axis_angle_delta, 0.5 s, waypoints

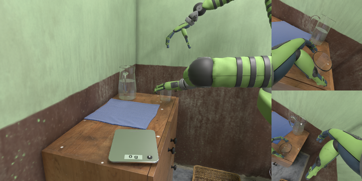R 608 -392 334, 0 0 -100, 100 0 0, 118, tips 15 -28 141, 23 111 144, 6 111 144. L 650 -234 69, 35 -74 -58, -90 -43 0, 112, tips 15 22 142, 23 -104 144, 6 -105 144. Camera 486 935 421, 29 -91 -29, -95 -30 1

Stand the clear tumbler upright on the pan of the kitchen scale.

right position: 0.0 0.0 0.0; thumb: 0.0 0.0 0.0; index: 0.1 0.0 0.0; middle: 0.0 0.0 0.0
left position: 0.4 -1.0 -0.7; rotation: -0.28 -0.56 0.78 0.2; gripper: 10.5; thumb: 0.0 -0.7 0.0; index: 0.0 0.6 0.0; middle: 0.0 0.6 0.0
